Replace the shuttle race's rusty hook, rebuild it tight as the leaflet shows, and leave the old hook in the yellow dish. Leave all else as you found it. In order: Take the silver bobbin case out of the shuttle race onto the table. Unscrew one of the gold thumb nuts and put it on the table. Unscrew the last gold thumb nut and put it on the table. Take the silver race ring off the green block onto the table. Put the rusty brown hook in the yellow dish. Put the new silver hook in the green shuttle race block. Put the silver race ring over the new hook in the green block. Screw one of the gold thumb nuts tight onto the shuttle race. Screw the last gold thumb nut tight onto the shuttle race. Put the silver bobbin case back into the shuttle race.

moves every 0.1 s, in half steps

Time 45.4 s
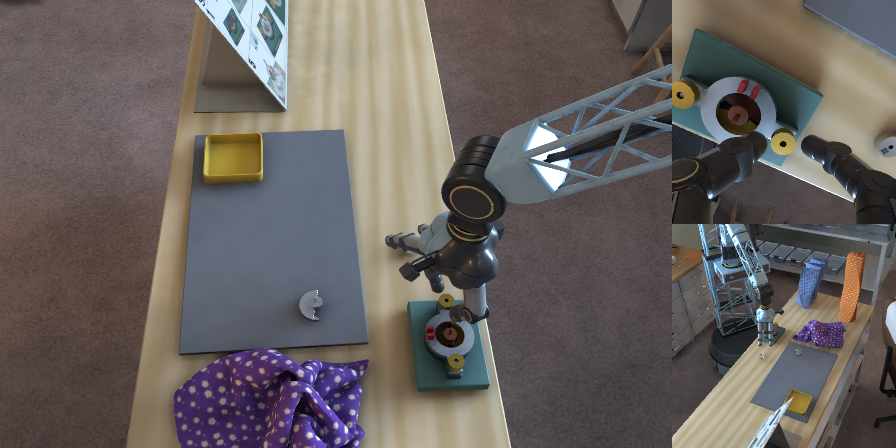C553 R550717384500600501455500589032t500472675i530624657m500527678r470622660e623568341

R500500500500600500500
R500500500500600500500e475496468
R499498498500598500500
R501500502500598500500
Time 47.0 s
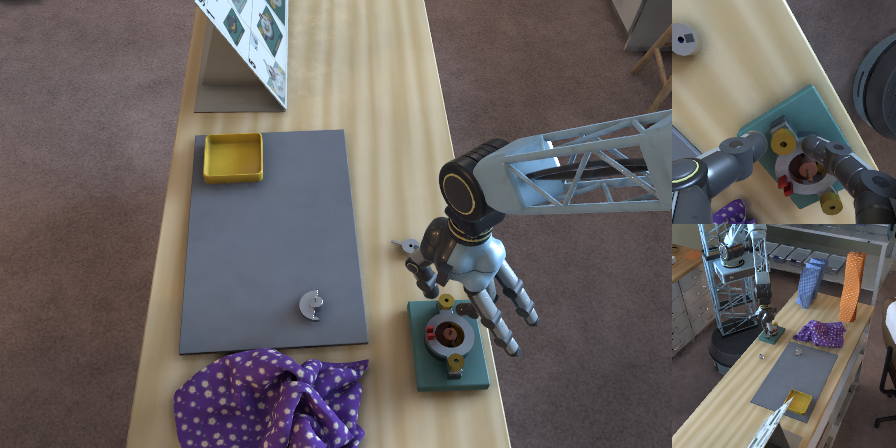C553 R550717383500600500583500444032t500472675i530625657m500527678r470622660e602569315

Rr500503497
Rt500503500m500496500
Rt500504500m500495500
Rm500495500
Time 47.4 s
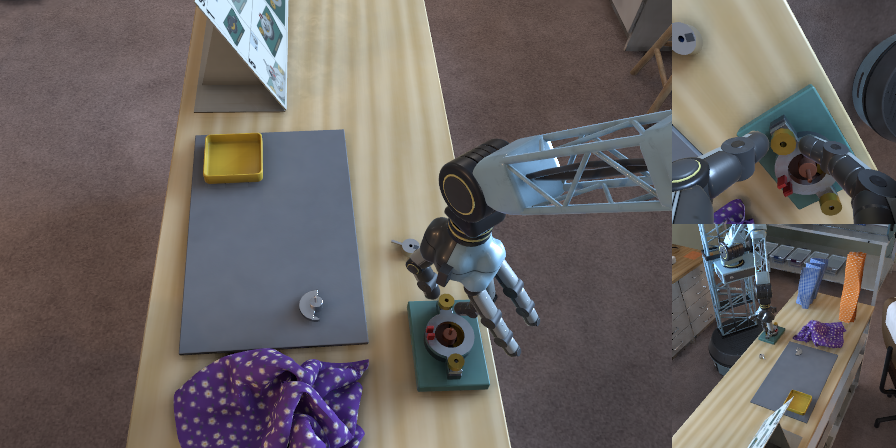C553 R550717383500600500583500445027t500473675i530625657m500524678r470621660e602569315

Rt500504500m500495500
Rt500504500m500495500
Rt500499500m500495500
Rt500502499i500499501m500496498r500503497
Rt500505498i500495505m500491496r500500499
R500500500500486500500t500509497i500493506m500487495r500496503
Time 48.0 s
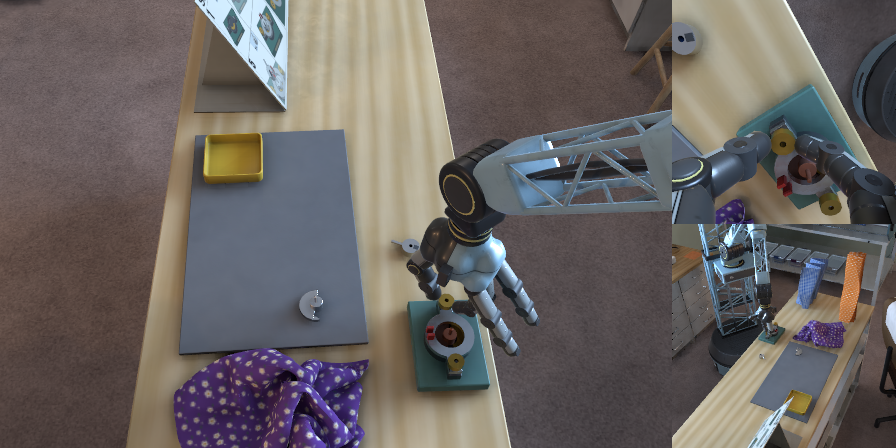C553 R550717383500600500583500445021t500476675i530624658m500520678r470620662e602569315

R500500500500462500500i500493506r500494505
R501500502500436500500i500492506r500494504e521494529
R501500502500414500500i500492506r500496503
R501500502500404500500i500492506r500496502
